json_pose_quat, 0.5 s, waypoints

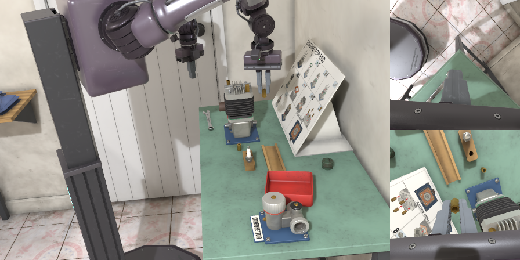R 485 -134 224, 0 0 -100, -77 64 0, 12. L 427 321 151, 0 0 -100, 97 25 0, 0. Base. Camera -166 -1191 755, 31 83 -47, 91 -41 -11
{"right": {"position": [0.485, -0.134, 0.224], "rotation": [0.001, -0.422, 0.907, -0.001], "gripper": 0.012}, "left": {"position": [0.427, 0.321, 0.151], "rotation": [0.001, -0.611, -0.791, 0.000], "gripper": 0.000}, "base": [0.000, 0.000, 0.000]}

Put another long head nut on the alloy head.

{"right": {"position": [0.495, -0.054, 0.250], "rotation": [-0.001, -0.766, 0.643, -0.001], "gripper": 0.000}}
